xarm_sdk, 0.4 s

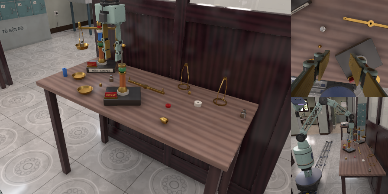R 842 -24 961, -1 -1 -100, -15 -99 1, 54. Base. Camera -106 -638 1365, 79 35 -50, 42 -91 2
arm.set_servo_cartesian([841.8, -24.2, 960.7, 179.3, 0.6, -8.9])
arm.set_gripper_position(261)
base.move(0.0, 0.0, 0.0)

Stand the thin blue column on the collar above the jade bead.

arm.set_servo_cartesian([845.4, 75.0, 933.9, 179.9, 0.3, -8.8])
base.move(-0.1, -0.1, 0.0)
